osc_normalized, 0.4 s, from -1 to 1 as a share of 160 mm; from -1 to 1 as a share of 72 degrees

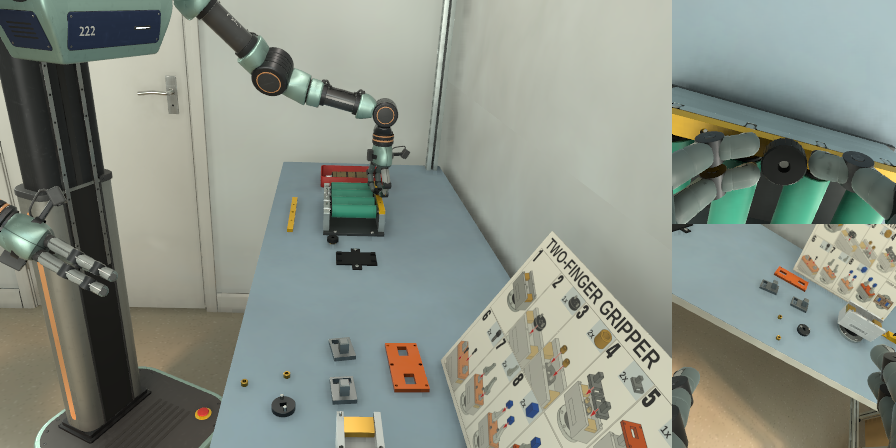R 387 -327 1003, 71 42 -56, 68 -60 41, 126, tips 0 -75 146, 12 74 147, -12 74 147. L 489 543 874, 0 0 -100, 65 -76 0, 32, tips 0 25 129, 12 -24 131, -12 -24 131. Base. Camera 989 -798 1406, -39 83 -41, 90 44 3

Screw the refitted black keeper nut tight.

[0.000, 0.000, 0.000, 0.000, 0.000, 0.000, -1.00, 0.000, 0.000, 0.000, 0.000, 0.000, 0.000, 0.000, 0.000, 0.000, 0.000, 0.000, 0.000, -0.002, -0.005, -0.024, 0.67, 0.000, -0.032, 0.000, 0.000, 0.053, 0.001, 0.000, 0.041, 0.001, 0.000, 0.000, 0.000]
